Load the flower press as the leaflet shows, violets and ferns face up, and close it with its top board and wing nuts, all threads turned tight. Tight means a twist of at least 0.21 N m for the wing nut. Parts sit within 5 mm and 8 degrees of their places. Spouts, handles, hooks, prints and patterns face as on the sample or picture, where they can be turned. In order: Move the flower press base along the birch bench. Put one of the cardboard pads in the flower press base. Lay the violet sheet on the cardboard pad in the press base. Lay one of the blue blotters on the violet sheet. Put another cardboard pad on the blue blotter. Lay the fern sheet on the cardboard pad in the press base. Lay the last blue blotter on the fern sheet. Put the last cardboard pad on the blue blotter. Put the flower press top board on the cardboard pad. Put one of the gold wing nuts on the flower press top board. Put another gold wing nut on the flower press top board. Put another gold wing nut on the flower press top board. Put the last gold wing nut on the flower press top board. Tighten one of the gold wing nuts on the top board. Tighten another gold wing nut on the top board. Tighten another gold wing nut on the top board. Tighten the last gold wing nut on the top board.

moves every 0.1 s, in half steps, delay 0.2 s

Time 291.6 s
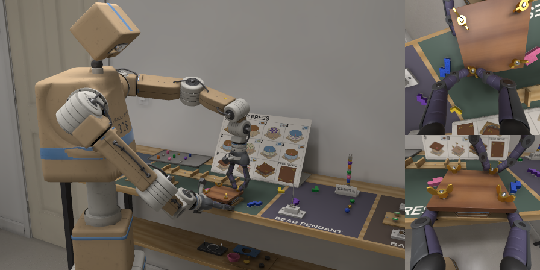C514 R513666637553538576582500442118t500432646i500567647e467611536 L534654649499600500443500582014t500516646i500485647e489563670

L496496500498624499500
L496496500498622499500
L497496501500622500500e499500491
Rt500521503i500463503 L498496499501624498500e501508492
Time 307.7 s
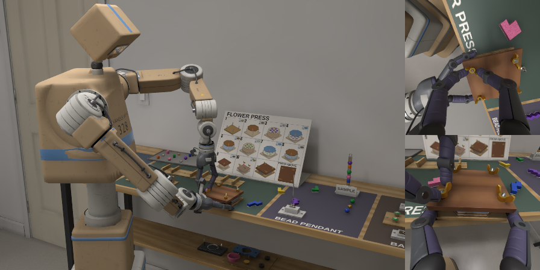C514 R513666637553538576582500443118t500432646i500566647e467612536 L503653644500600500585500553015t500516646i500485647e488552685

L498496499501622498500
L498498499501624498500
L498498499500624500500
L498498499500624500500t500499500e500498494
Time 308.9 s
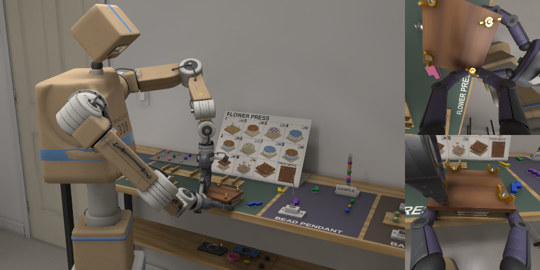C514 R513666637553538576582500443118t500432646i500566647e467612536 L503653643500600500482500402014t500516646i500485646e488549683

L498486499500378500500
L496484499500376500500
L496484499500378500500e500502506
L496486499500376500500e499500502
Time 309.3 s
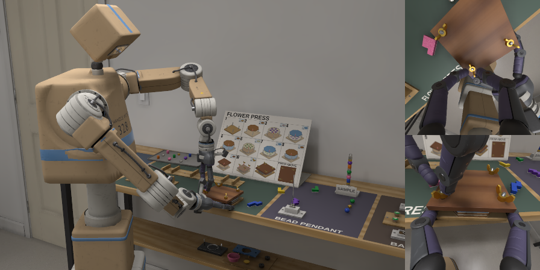C514 R513666637553538576582500443118t500432646i500566647e467612536 L503650644500600500563500423013t500515646i500485646e487553687

L498490499502376501500i500499500
L497496501502380501500
Re500500504 L498496499500380500500e500512500
L496498499500378500500e502504501
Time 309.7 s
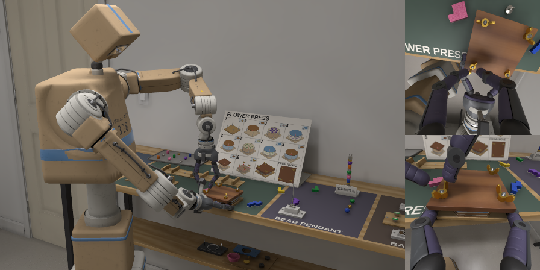C514 R513666637553538576582500443118t500432646i500566647e467612536 L503649644500600500600500501014t500515646i500485646e487554688

L498496499500376500500e501500498
Re499500502 L498498499502378501500e501500496
L498500499500376500500
Re504504500 L496508499500376500500e501510498
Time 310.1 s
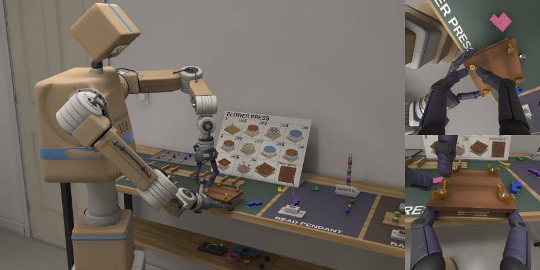C514 R513666637553538576582500443118t500432646i500567647e467611536 L503649644500600500571500571014t500515646i500484646e487554688

L499510497500378500500e504510495
L498514499500380500500e503522497
L498516499500384500500e499532504
L498508499500426500500e500518500
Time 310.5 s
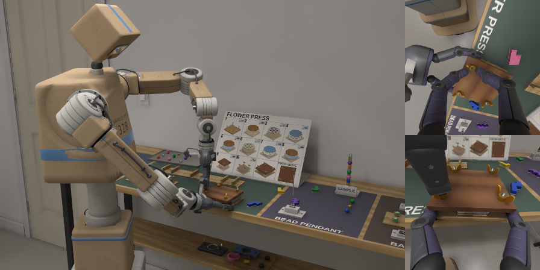C514 R513666637553538576582500443118t500432646i500566647e467612536 L503651643500600500490500600014t500515646i500484646e487558688

L498502499500470500500e501508498
hold
hold
L498496499500550500500
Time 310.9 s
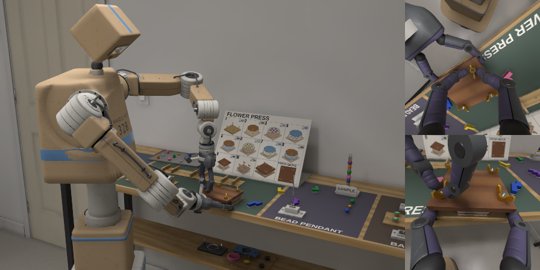C514 R513666637553538576582500443118t500432646i500566647e468612536 L503653643499600500458500591014t500515646i500484646e487560688

L498496499500598500500
L498496499500618500500
L496498499500622500500e504476489
L496498500500622500500
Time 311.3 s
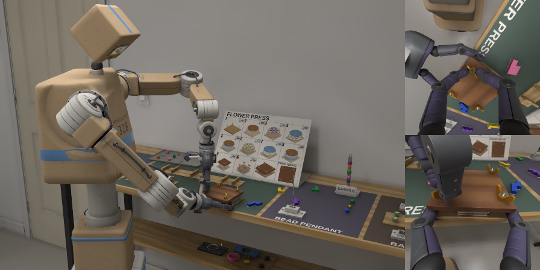C514 R513666637553538576582500443118t500432646i500566647e468612536 L503653644499600500523500597014t500515646i500484646e488558687

L498496499498622499500
L498496499500620500500t500500499i500501500
L498498499501622498500e501474485
L498498499501622498500
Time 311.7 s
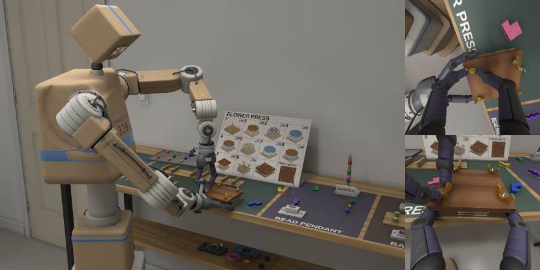C514 R513666637553538576582500443118t500432646i500567647e468612536 L503653644499600500584500555015t500516646i500484646e488553685

L498496499500622500500
L496498499500622500500i500502500
L498498499500622500500t500496499i500506498
L498498499500622500500t500493498i500511496e500490496
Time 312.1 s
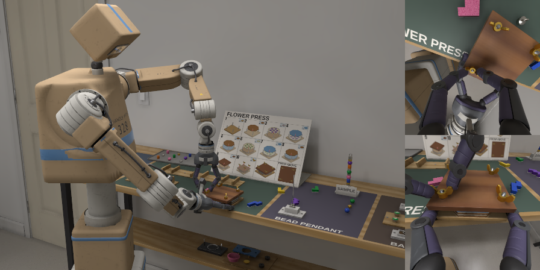C514 R513666637553538576582500443118t500432646i500567647e467612536 L503653644500600501596500470015t500516646i500484647e488548683

L498496499500622500500i500511496e500500500
L497496501500622500500i500508497e500500506
L498496499500622500500t500498500i500504499e500504504
L498498499500622500500t500499500i500501500
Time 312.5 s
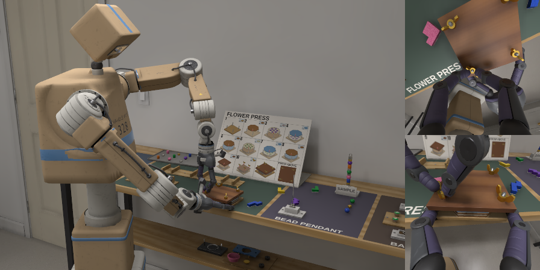C514 R513666637553538576582500443118t500432646i500567647e467612536 L503653644500600500528500404004t500512645i500491645e488547682

L498498499500606500500e500502504
L498496499500524500500t500500501i500500501
L498492499500434500500i500499501
L498488499500386500500
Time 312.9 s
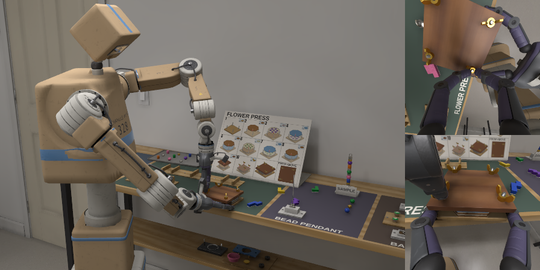C514 R513666637553538576582500443118t500432646i500567647e467612536 L503653644500600500479500402005t500512645i500490645e488548683

Ri500466503 L498486499500376500500t500504500i500495501
L498484499500380500500
L496484500500378500500
L496488499500378500500e499506502
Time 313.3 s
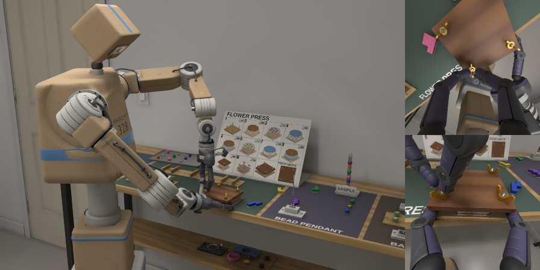C514 R513666637553538576582500443118t500432646i500567647e467612536 L503650644500600500567500426013t500516646i500486646e487552686

L498492499502376501500e501508498
L498494499502378501500e501510498
L496496499500378500500
Re499498502 L498496499500378500500e500510500
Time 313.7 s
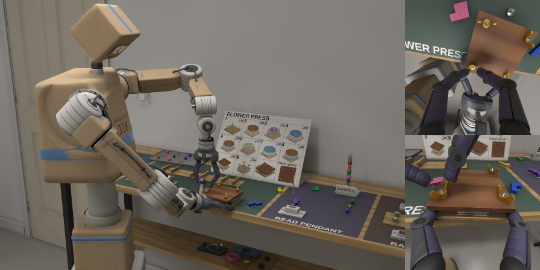C514 R513666637553538576582500443118t500432646i500567647e467612536 L503649644500600500600500495014t500516646i500485647e487554687

L498498499500378500500e500506500
L499498497500378500500e501502498
Re503500503 L496500499500376500500e501502496
L498506499500376500500
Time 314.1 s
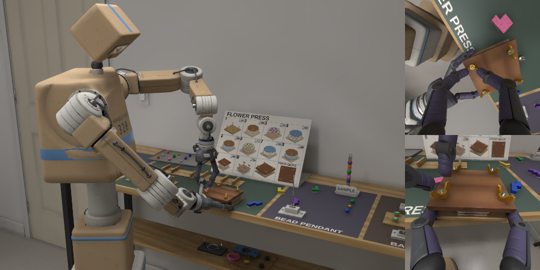C514 R513666637553538576582500443118t500432646i500567647e467612536 L503649644500600500559500581014t500516646i500485647e487555688

L498512499500376500500
L498516499500378500500e501520498
L496514499500394500500e503508493
L498508499500476500500
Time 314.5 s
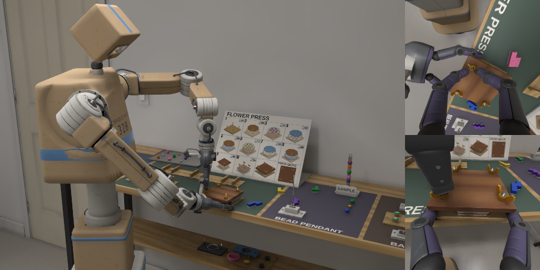C514 R513666637553538576582500443118t500432646i500567647e468611536 L503652644500600500485500599014t500516646i500485647e487559688

L498502499500564500500
L498496499500614500500
L496496500500622500500
L498496499500622500500
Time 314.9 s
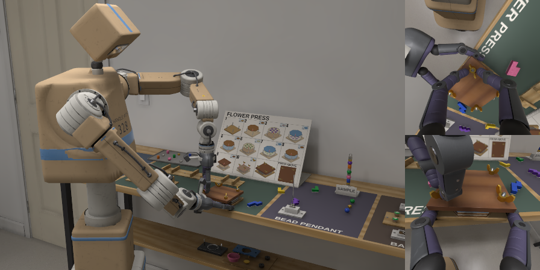C514 R513666637553538576582500443118t500432646i500567647e467611536 L503653643500600500519500598014t500516646i500485647e488557687

L498498499500624500500
L498498499500622500500
L496498499500622500500
L496498499500624500500e501476487
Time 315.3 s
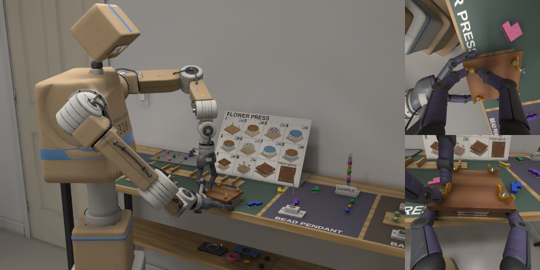C514 R513666637553538576582500443118t500432646i500567647e467611536 L503653644500600500588500548015t500516646i500485647e488553685

L498498499500624500500t500499500
L498496499498620499500
L498496499498622499500
L496498499500624500500e500492494
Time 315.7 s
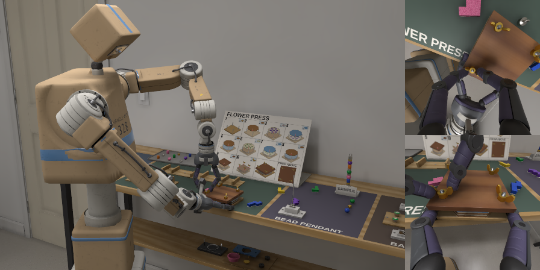C514 R513666637553538576582500443118t500432646i500567647e468611536 L503653644500600500596500472015t500516646i500484647e488549683

L496498499501624498500t500499500e501502498
L498498499501622498500
L497498501500624500500e500502500
L497498501500624500500
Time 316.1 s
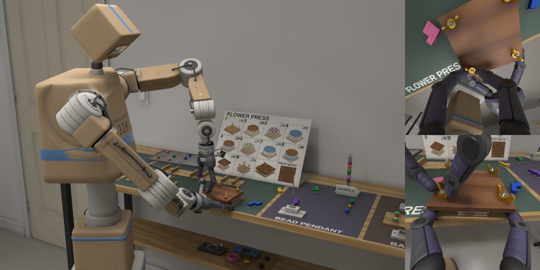C514 R513666637553538576582500443118t500432646i500567647e468611536 L503653643501600500539500408015t500516646i500484647e488547682

L498498499500606500500e501508503
L498494499500526500500i500501499
L498492499500432500500
L498488499500386500500
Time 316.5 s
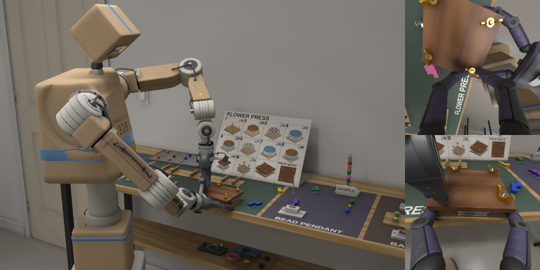C514 R513666637553538576582500443118t500432646i500567647e468611536 L503653643500600500479500402015t500516646i500484647e488548683

L498486499500380500500
L497484501500378500500i500499501
L497486501500380500500
L496488499500378500500e499506502
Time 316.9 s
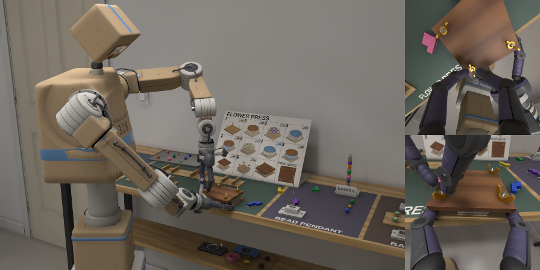C514 R513666637553538576582500443118t500432646i500567647e468611536 L503651644500600500559500419013t500515646i500485646e487552686

L497490497502376501500e501504496
L499492497502376501500
L498496499500378500500
L497498501500378500500e499506502
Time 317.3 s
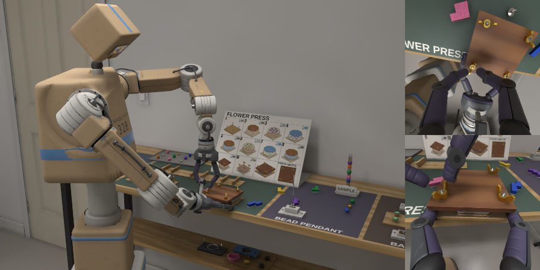C514 R513666637553538576582500443118t500432646i500567647e467611536 L503649643500600500600500495014t500515646i500484647e487554687

L498498499500380500500
Re500500500 L497498497500376500500e502498494
L498500499500378500500
L498506499500380500500e502514501
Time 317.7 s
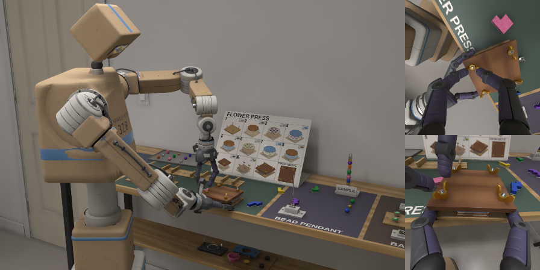C514 R513666637553538576582500443118t500432646i500567647e467611536 L503649644500600500566500575014t500515646i500484647e487555688

L498514499500376500500
L496516499500376500500e501514496
L498514499500386500500e502510494
L498506499500428500500e501510498
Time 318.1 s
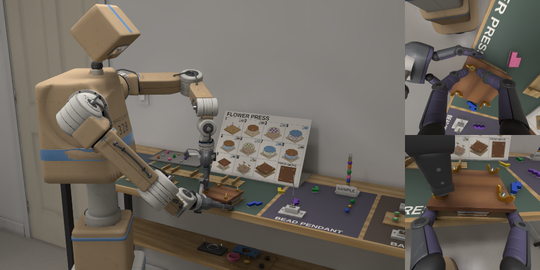C514 R513666637553538576582500443118t500432646i500567647e468612536 L503652644500600500474500597014t500515646i500484647e487559688

L496500499500472500500
hold
hold
L498498499500550500500
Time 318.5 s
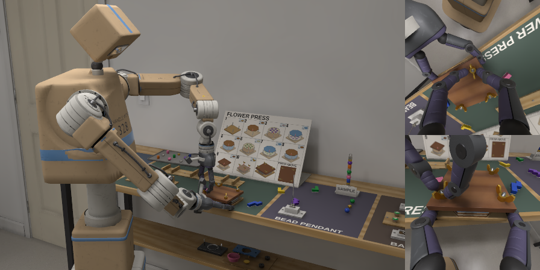C514 R513666637553538576582500443118t500432646i500567647e468612536 L503653643500600500453500588014t500515646i500484647e487560688

L498498499500600500500
L498498499500622500500
L498496499500622500500e502476488
L498496499500622500500
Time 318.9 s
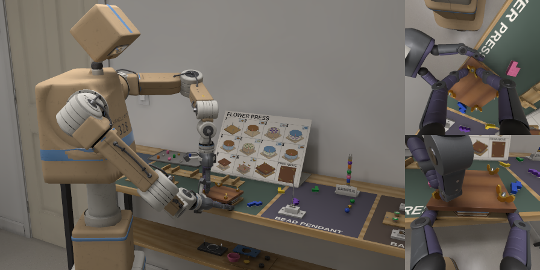C514 R513666637553538576582500443118t500432646i500567647e468612536 L503653644500600500509500600014t500515646i500484647e488558687

L498496499500624500500t500501500
L496498499500624500500e501476485
L498498499498622499500i500501499
L498496499498622499500t500499500
